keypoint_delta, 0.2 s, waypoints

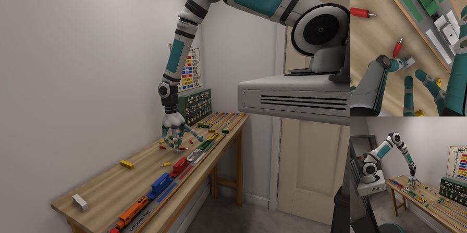R -21 319 772, 6 100 -4, -60 1 -80, 26, tips 0 -21 147, 112 -36 130, 13 17 147, -12 17 146, -111 -36 131. Base. Camera 370, -2 24 97, 100 9 0

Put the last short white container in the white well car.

R499509501494501497504500500i500500500m500500500r500500500l497500497 B500500500
